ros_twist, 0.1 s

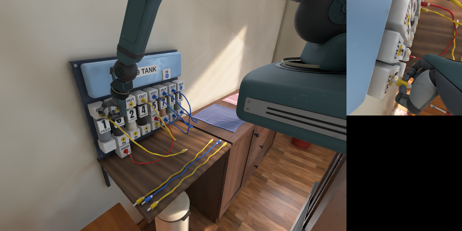R 621 279 258, 54 67 -50, -4 -57 -82, 1, tips 17 35 106, 18 58 108, 7 45 63. Camera 13 476 550, 64 -62 -45, -70 -71 -2

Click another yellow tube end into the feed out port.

twist: {linear: {x: 0.000, y: 0.000, z: 0.000}, angular: {x: 0.00, y: 0.00, z: 0.00}}
gripper: {position: 0.000}
thumb: {thumb_x: 0.000, thumb_y: 0.000, thumb_z: 0.000}
index: {index_x: 0.000, index_y: 0.000, index_z: 0.000}
middle: {middle_x: 0.000, middle_y: 0.000, middle_z: 0.000}
